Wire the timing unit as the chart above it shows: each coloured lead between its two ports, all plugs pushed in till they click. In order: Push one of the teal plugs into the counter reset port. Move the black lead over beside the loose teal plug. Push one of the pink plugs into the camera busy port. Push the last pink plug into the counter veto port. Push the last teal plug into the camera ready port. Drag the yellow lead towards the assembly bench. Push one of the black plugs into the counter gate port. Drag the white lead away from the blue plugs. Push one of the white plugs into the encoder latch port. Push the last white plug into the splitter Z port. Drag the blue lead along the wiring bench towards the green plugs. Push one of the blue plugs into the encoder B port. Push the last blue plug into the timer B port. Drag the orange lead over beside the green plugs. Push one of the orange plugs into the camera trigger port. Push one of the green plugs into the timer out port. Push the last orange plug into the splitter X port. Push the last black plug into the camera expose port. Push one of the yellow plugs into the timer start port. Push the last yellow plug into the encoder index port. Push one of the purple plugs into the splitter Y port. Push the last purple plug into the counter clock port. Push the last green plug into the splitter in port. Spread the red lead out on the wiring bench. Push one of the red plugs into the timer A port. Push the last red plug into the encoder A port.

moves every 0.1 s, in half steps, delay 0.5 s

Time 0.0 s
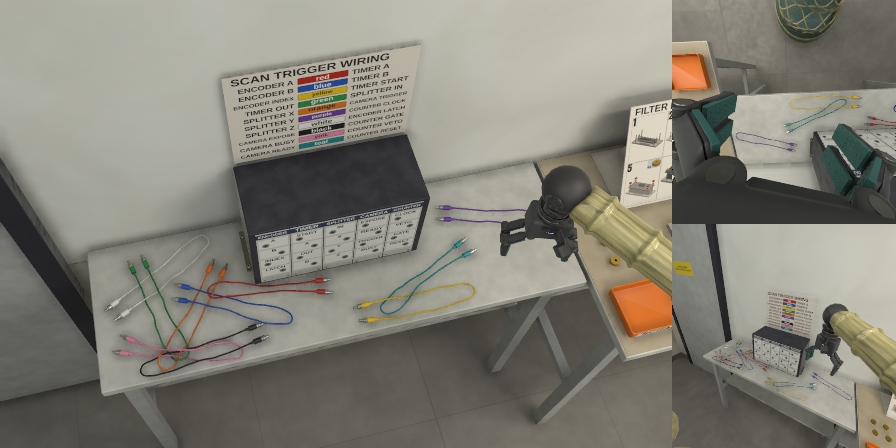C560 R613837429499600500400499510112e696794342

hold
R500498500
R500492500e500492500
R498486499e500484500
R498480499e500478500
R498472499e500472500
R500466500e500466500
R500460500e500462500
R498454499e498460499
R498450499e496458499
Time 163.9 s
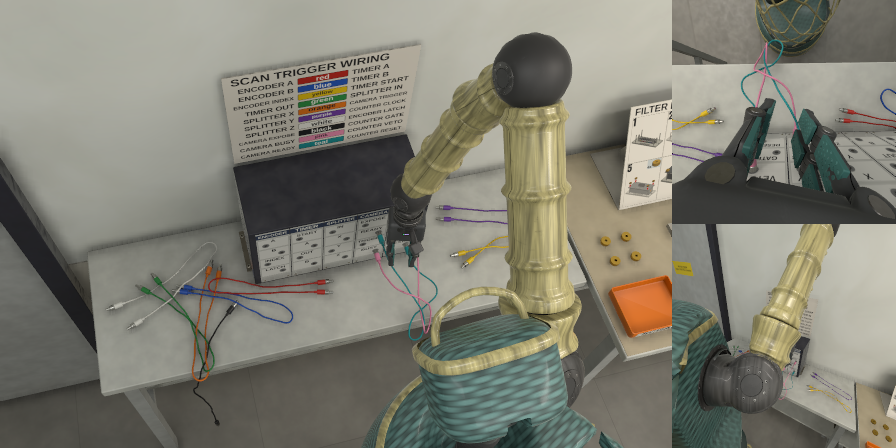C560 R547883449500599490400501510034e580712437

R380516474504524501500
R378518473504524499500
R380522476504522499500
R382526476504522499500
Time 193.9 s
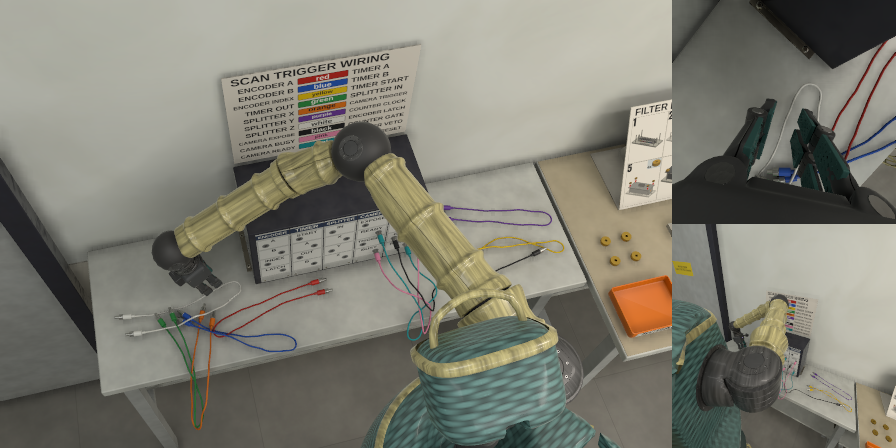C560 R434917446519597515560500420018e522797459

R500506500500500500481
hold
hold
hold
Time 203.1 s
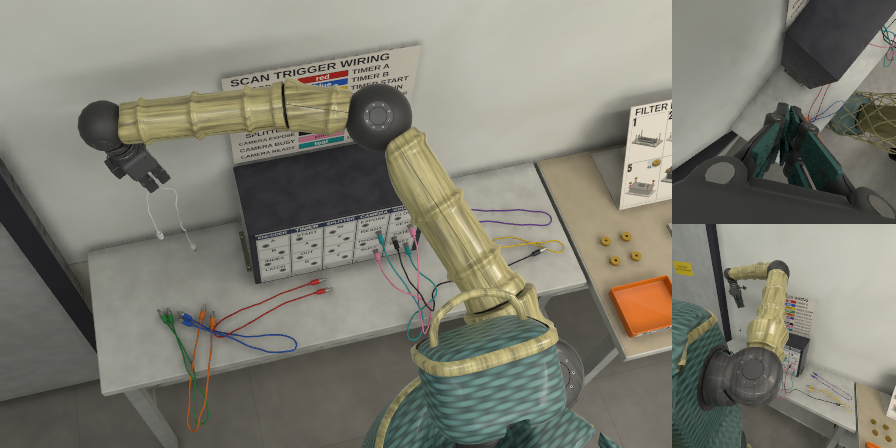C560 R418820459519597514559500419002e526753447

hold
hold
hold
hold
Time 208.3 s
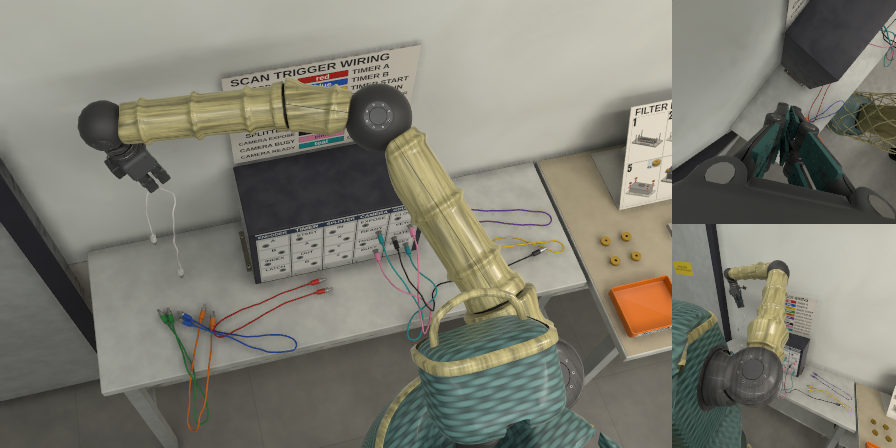C560 R418820459519597514559500419002e526753447

hold
hold
hold
hold
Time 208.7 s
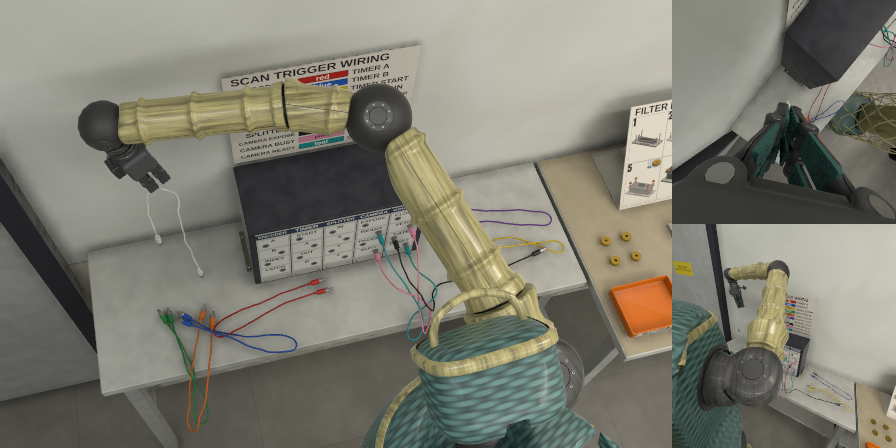C560 R418820459519597514559500419002e526753447

hold
hold
hold
hold
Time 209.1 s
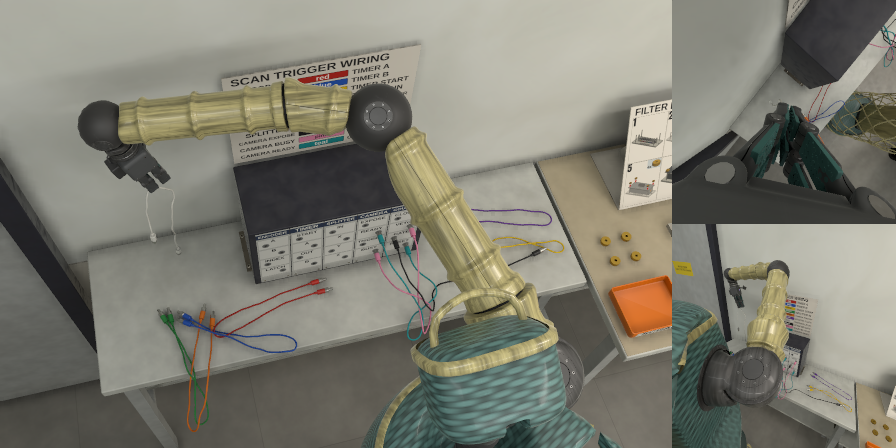C560 R418820459519597514559500419002e526753447

hold
hold
hold
hold
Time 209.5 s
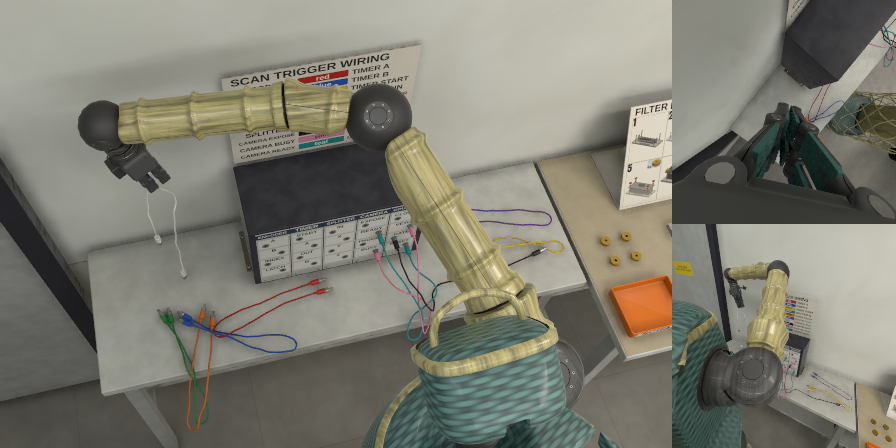C560 R418820459519597514559500419002e526753447

hold
hold
hold
hold
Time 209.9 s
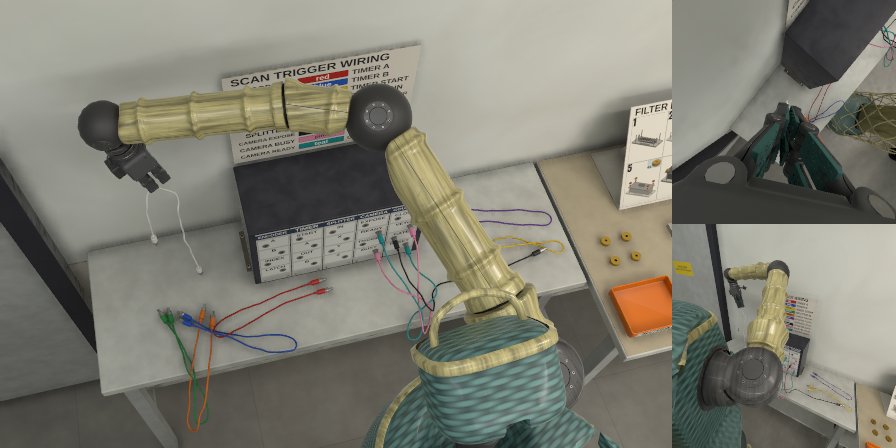C560 R418820459519597514559500419002e526753447

hold
hold
hold
hold
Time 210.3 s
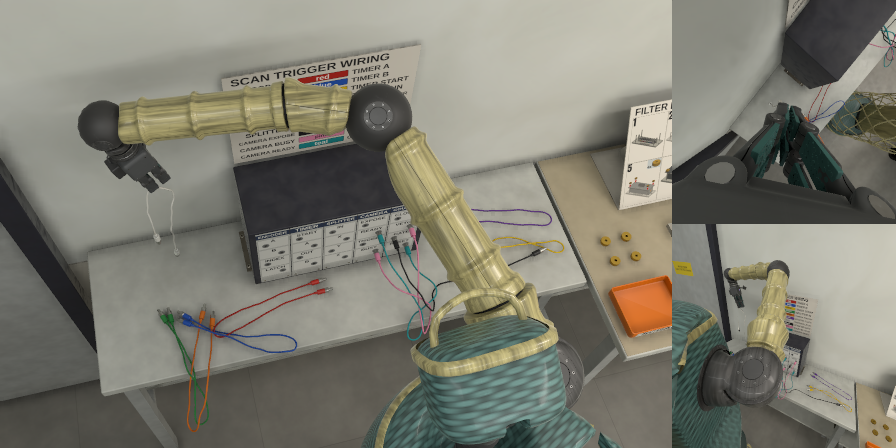C560 R418820459519597514559500419002e526753447

hold
hold
hold
hold
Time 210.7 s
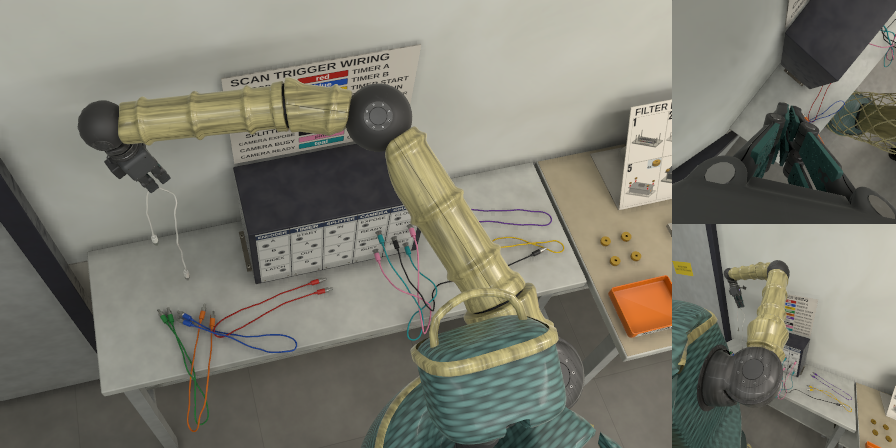C560 R418820459519597514559500419002e526753447

hold
hold
hold
R513506500500516500500
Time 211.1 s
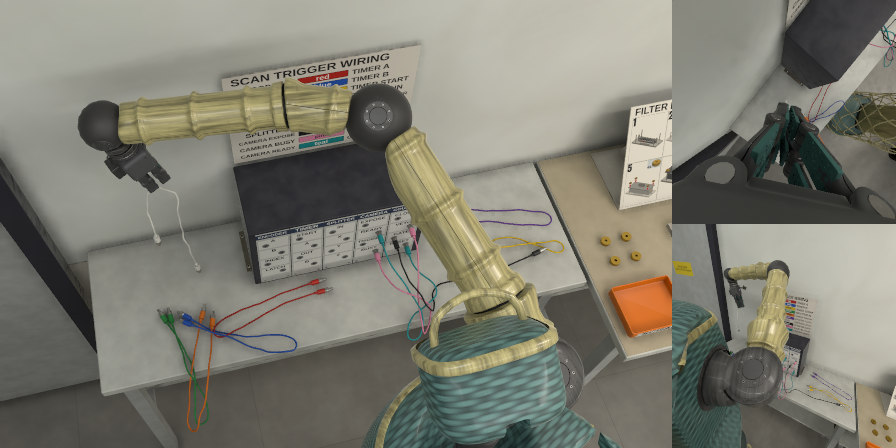C560 R418820459519597514559500419002e526753447

R523512501500532500500
R529514502500538500500
R529516501500538500500e517502513
R527516500500538500500e518504516
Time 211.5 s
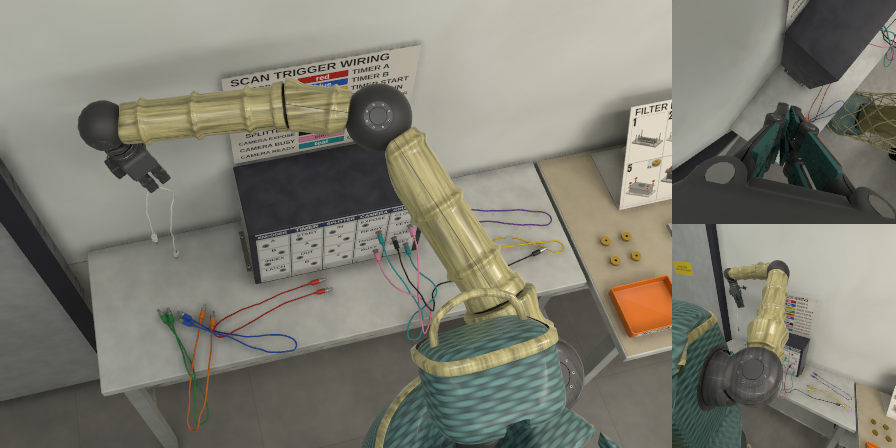C560 R418820459519597514559500419002e526753447

R527514500500538500500e519502514
R527514500500536500500
R527514502498536499500
R527514502498538499500
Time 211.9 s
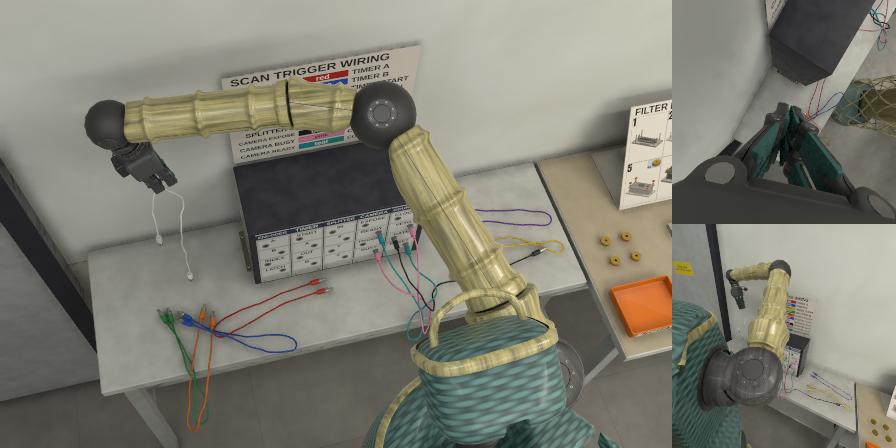C560 R422822459522597511542500409002e529752448

R527516500500538500500
R527514500500538500500e525500514
R525518501500534500500e523504515
R513530500500520500500e509510511
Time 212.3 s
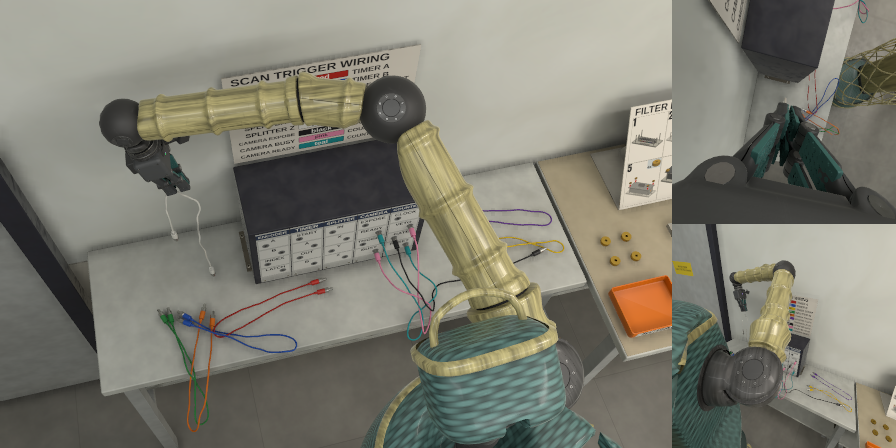C560 R429826459524597503511500401002e534753452

R498546501e493520508
R476570503e472538504
R459588504500500500500e452554500
R444600504e437566493
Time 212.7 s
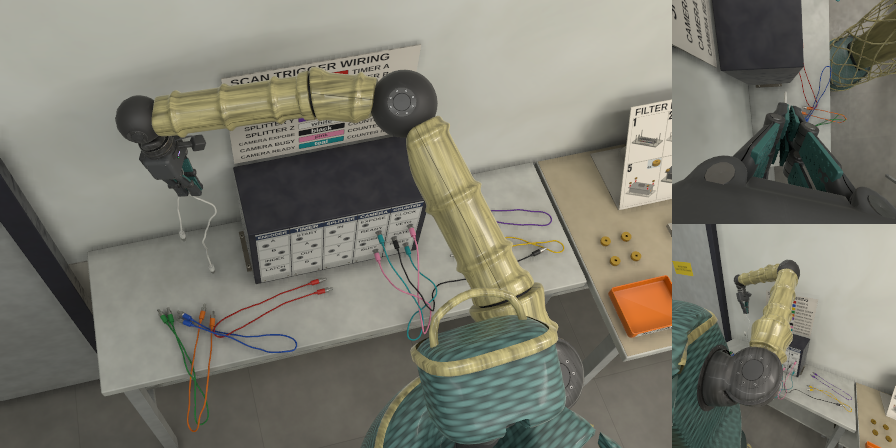C560 R434829459524597497485500401002e538752454

R436598504e429570485
R437598493e431568479
R439598481e434568476
R443598468e437566473
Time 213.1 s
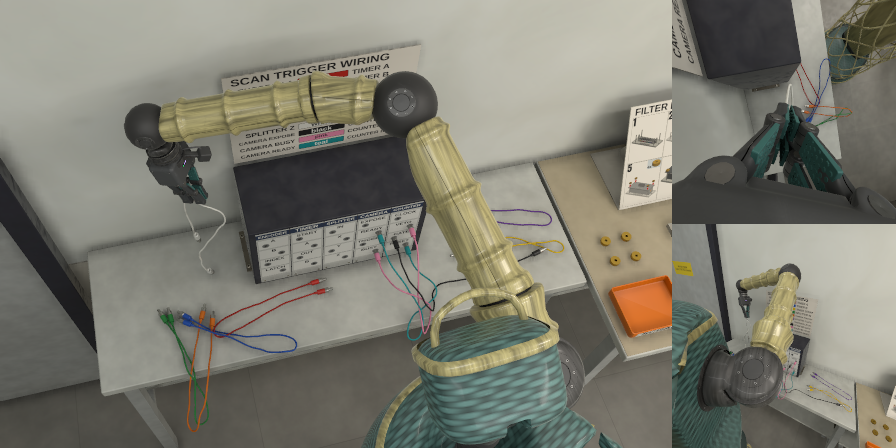C560 R434839460523597494476500403002e537757456

R444596456e438566469
R444592450e440568465
R441590446e440568457
R440588444e436572449
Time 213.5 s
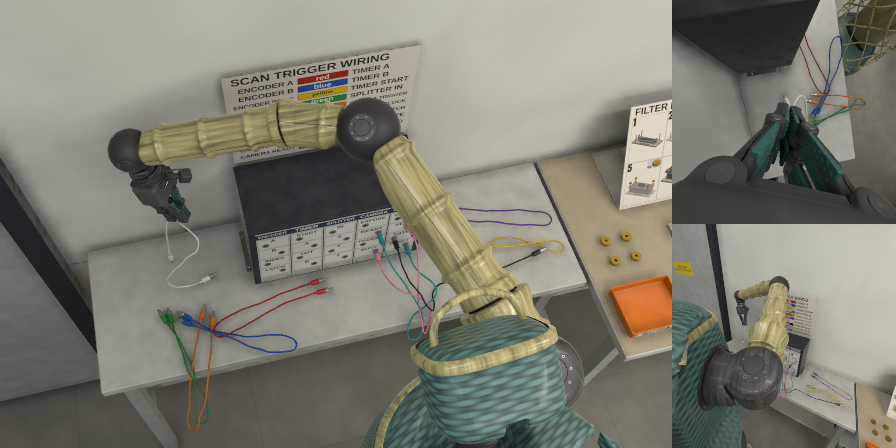C560 R419864460524597493476499403002e518776451

R438586443e436574441
R438584443e436580435
R438584443
R444586445
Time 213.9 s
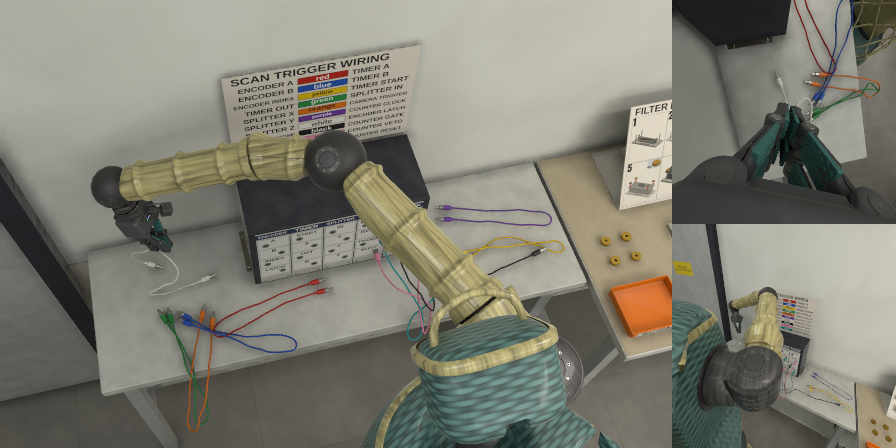C560 R407885451524597494476500403002e504792443

R451582454
R468568469
R484550483502500501516
R495526494
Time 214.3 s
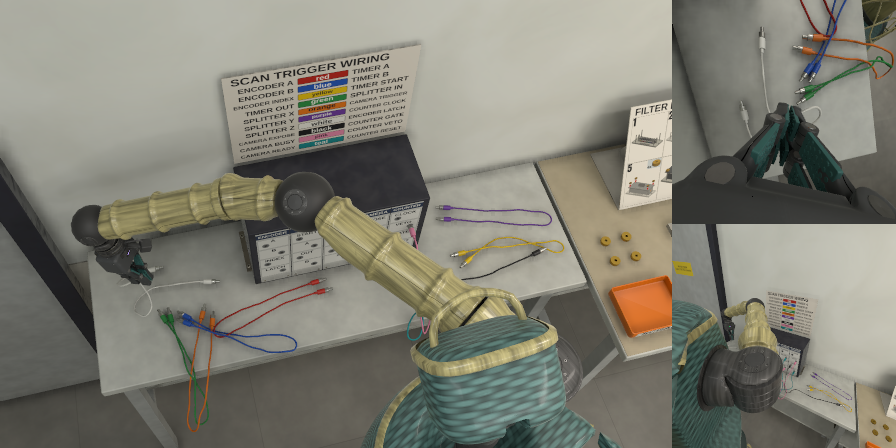C560 R393904439524597494476500403002e490810428

hold
hold
hold
R500490500
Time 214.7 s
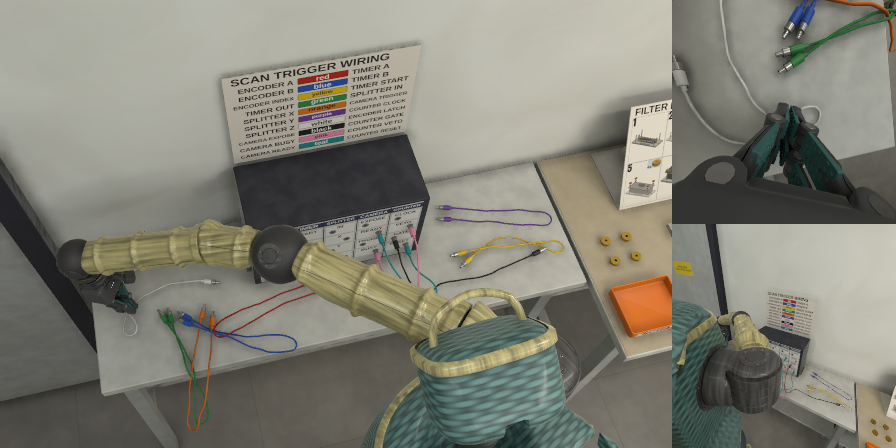C560 R384919430524597494476500403002e483824415

R500480500
R499464502
R500450500500500500508e509468524
R500448500e508464521
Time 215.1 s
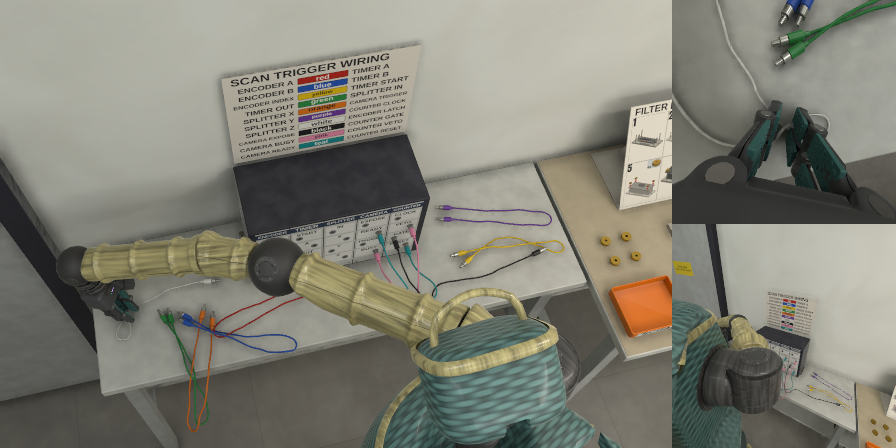C560 R384923430524597494476500403018e482827412

R500460500e505472512
R500476500e504486507
R501494498e502494501
hold
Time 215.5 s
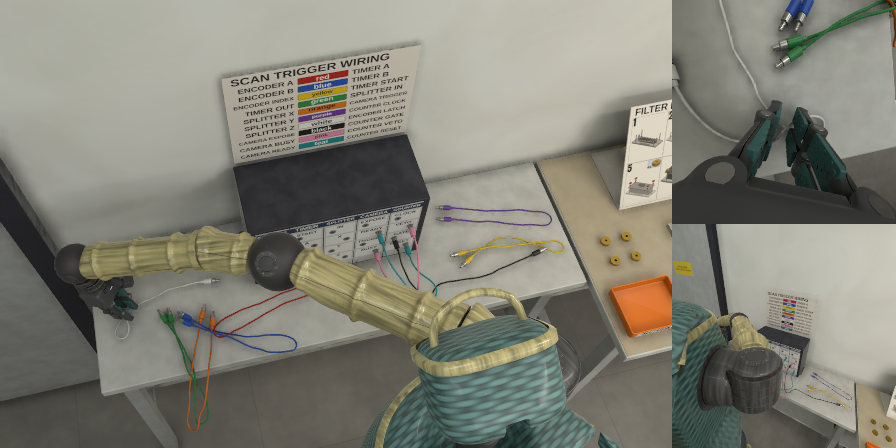C560 R384919430524597495476500403018e482823414

hold
hold
hold
R502476501
